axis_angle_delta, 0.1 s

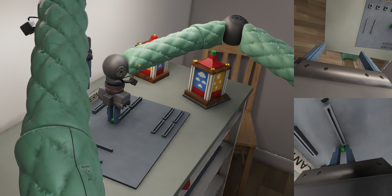R 829 -19 23, 0 0 -100, -100 6 0, 17. L 687 363 340, 0 0 -100, 0 -100 0, 110. Base. Camera 216 852 709, 42 -77 -48, -85 -52 8

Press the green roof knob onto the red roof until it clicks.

right position: 0.0 0.0 0.7; rotation: 0.50 -0.86 0.04 0.1; gripper: 0.0
left position: 0.0 0.0 0.0
